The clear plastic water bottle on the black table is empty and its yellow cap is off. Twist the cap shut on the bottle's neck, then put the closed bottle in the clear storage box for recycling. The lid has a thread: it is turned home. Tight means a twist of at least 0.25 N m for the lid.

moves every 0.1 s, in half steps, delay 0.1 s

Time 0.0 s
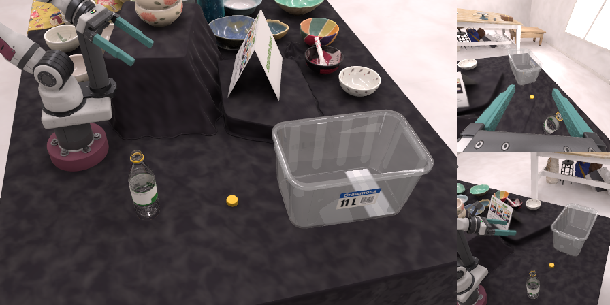C544 R447645480582546467467492406080

hold
R508510496506502502500
R522524489515506504500
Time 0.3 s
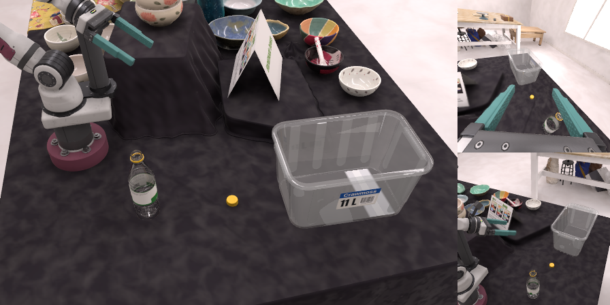C544 R448646480582547468466494406080

R534540481525512507500
R543554476534518509500
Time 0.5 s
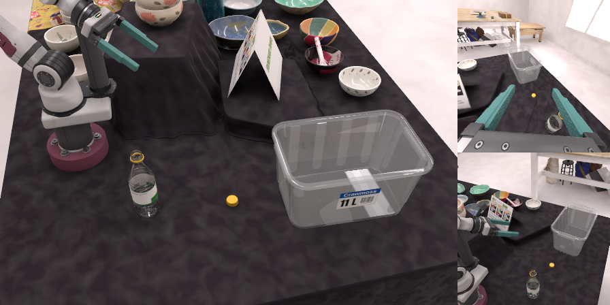C544 R450649478580551468464499407080

R551566472537522512500
R556574469541526513492
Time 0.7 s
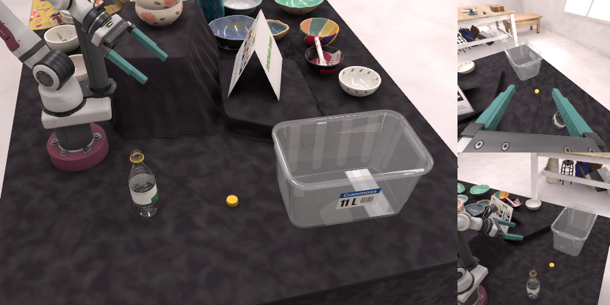C544 R455655476576558470457509410080

R559578465543528514500
R559578465541530516494
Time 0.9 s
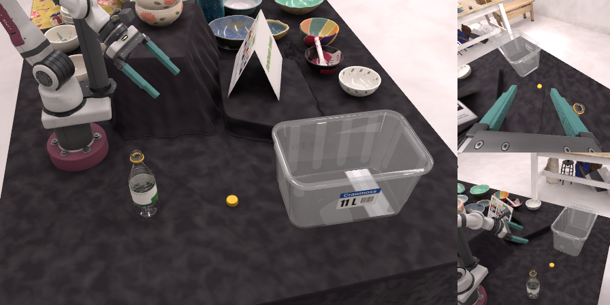C544 R463666471567569473445523420072

R559580468539534516500
R558582470537536517494
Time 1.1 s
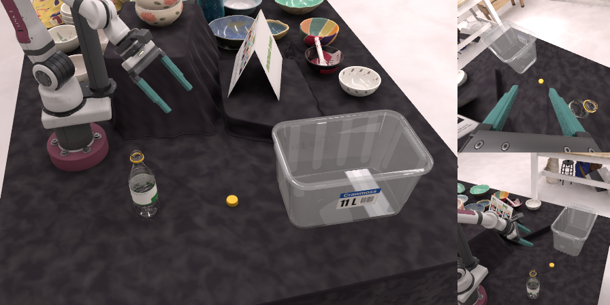C544 R470675468559577476434530432066

R555582470535536518500
R554582469533538517494
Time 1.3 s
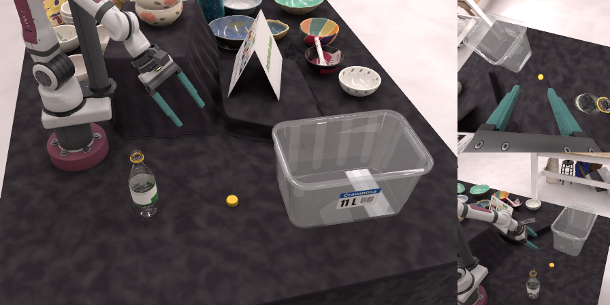C544 R475681465552583479425533442060

R554582469532540518500
R551584472529542521500
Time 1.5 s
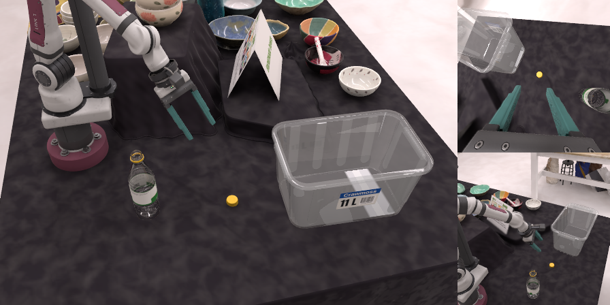C544 R480691462543588483416533458054

R550586474526542521500
R547586474524542522500
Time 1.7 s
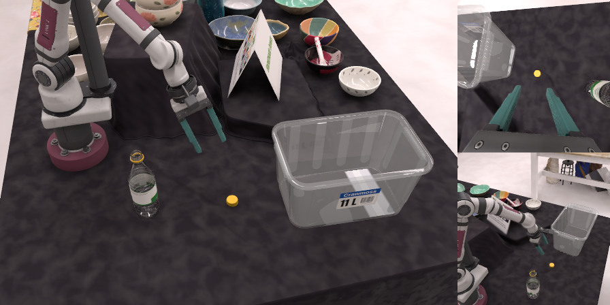C544 R487702458530595488406528480054

R543588476521544522500
R538592479518544522497
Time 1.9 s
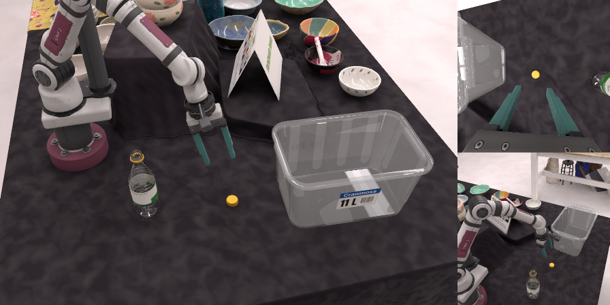C544 R491709456522597491403522493054

R531588484516540521500
R523578488513536519497
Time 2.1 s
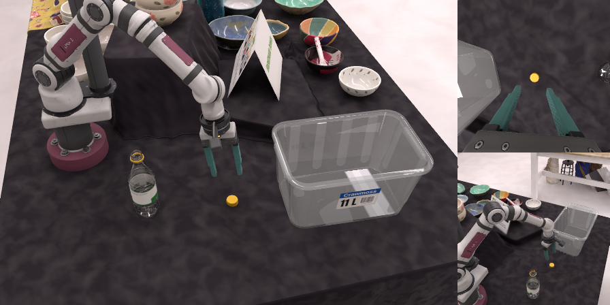C544 R495719454512599495401513510054

R513564493507530516500
R505548497504522511500
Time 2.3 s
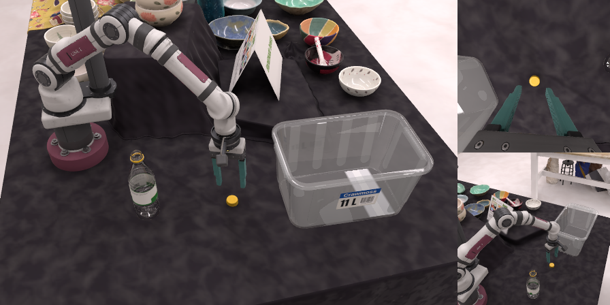C544 R497729452503600499403503525051

R501530498502514507500
R500516500
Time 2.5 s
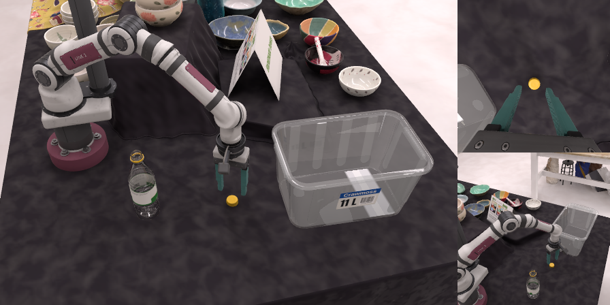C544 R497733452500600500405500531051

hold
hold
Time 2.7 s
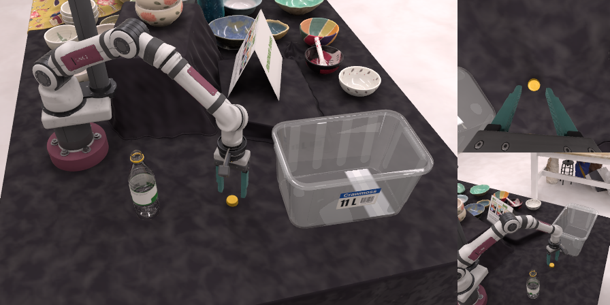C544 R497734452500600500405500531051

R503502500500500500493
R500514500
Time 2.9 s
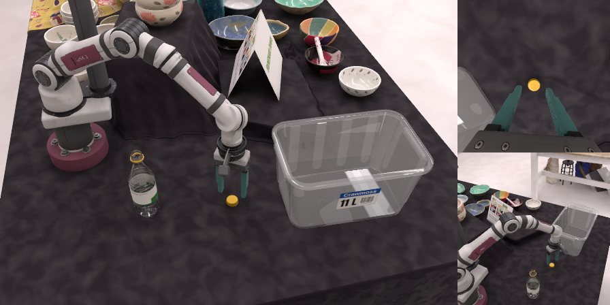C544 R497734452500600500405500531051

R499528502
R499532502
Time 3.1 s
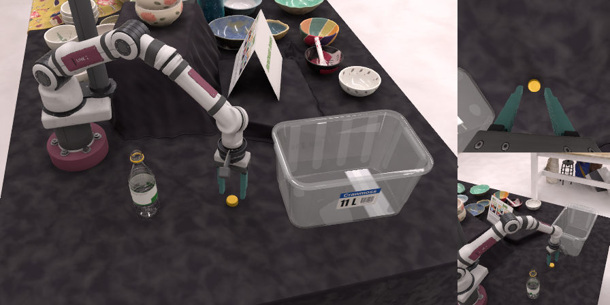C544 R497737452499600500405499531044

R500526500
R500520500
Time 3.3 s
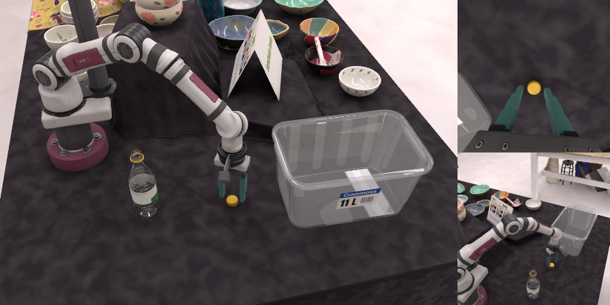C544 R497740453500600500405499531044

R500516500
R500510500
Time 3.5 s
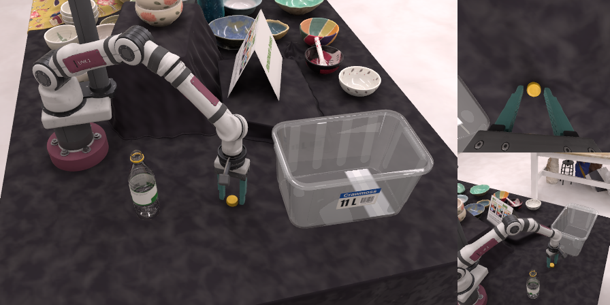C544 R497742453500600500405500531044

hold
hold
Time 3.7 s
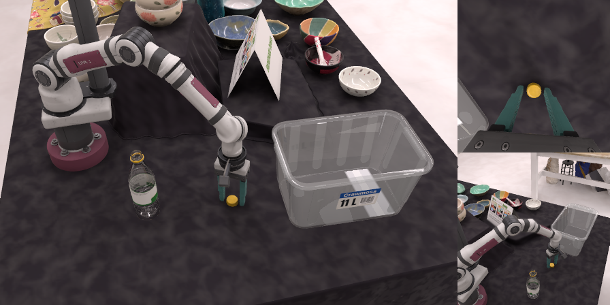C544 R497742453500600500405500531044

R500500500500500500460
R500500500500500500460
R500500500500500500460
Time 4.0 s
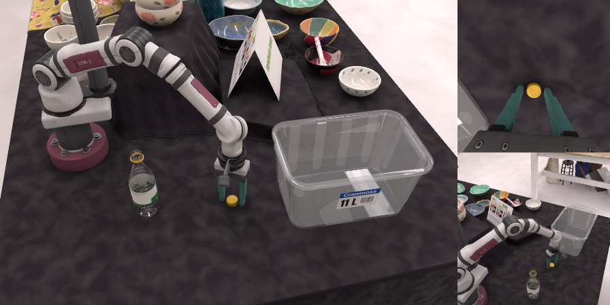C544 R497742453500600500405500531042

R500500500500500500460
R500500500500500500469
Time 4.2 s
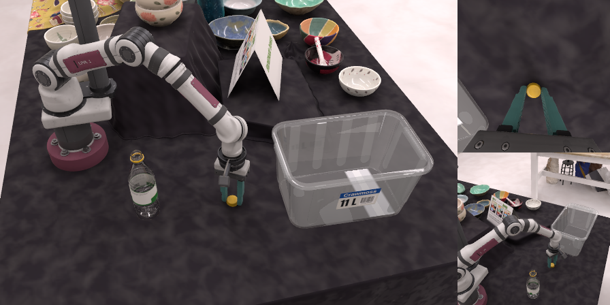C544 R497742453500600500405500531031

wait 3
R500478500500498500500
R500454500500496500500
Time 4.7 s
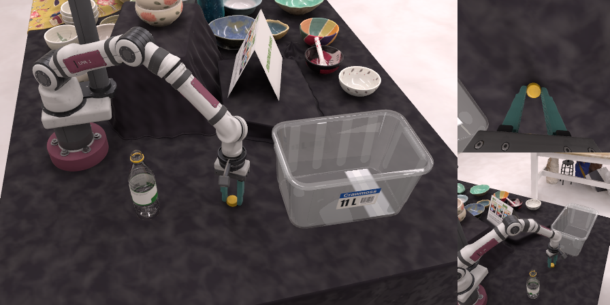C544 R497742453500600500405500531031

R497432500500492500500
R494416501500488500500
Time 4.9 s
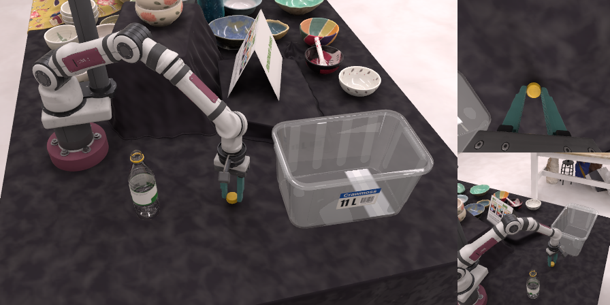C544 R497735453500600500404500529031

R490406500500488500500
R487402497502488501500
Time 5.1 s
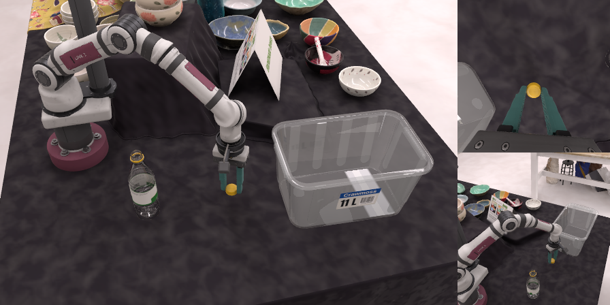C544 R496725453501600500403501524031

R480402496502488501500
R471402497500486503500
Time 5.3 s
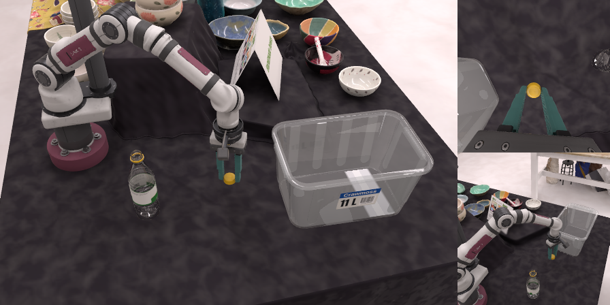C544 R495717452501600500402501521031

R460406496500486503500
R451412494500486503500
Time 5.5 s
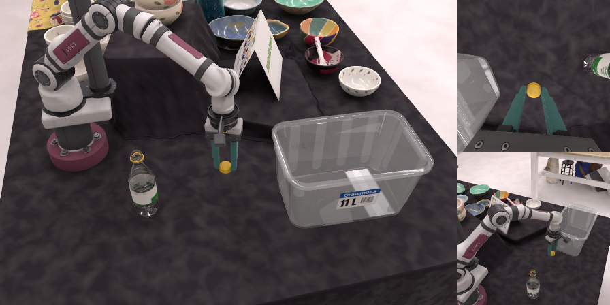C544 R491704452501600500401501515031

R439420492502488501500
R428428490502488501500
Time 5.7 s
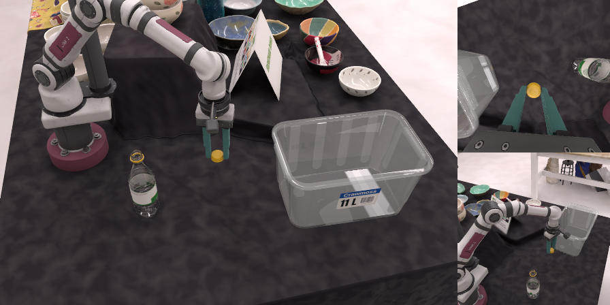C544 R487697451501600500401501511031

R418440490500486503500
R411454489499486504500
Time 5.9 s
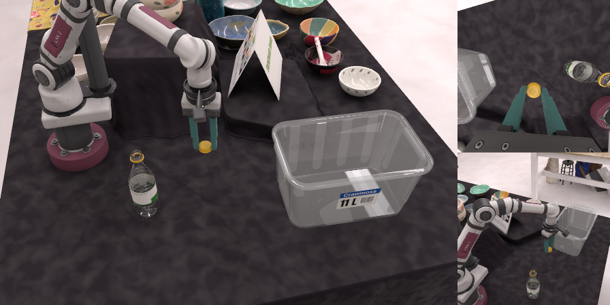C544 R479689450501600500400501507031

R404468489500488503500
R399478488500488503500
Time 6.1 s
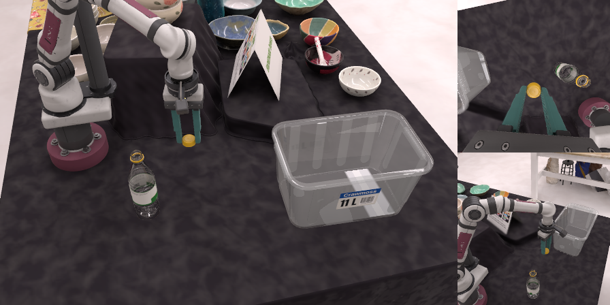C544 R467682449501600500400501500031

R402488487500488503500
R409496488500488503500
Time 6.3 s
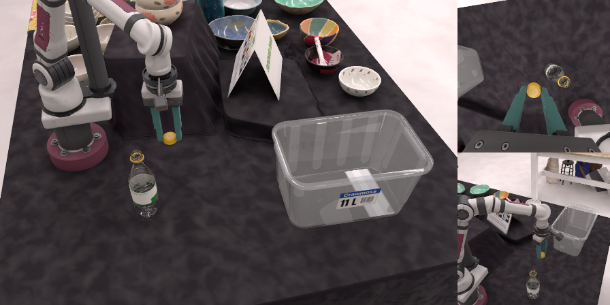C544 R456680447501600500400501496031

R425502491500490503500
R444504493499492504500
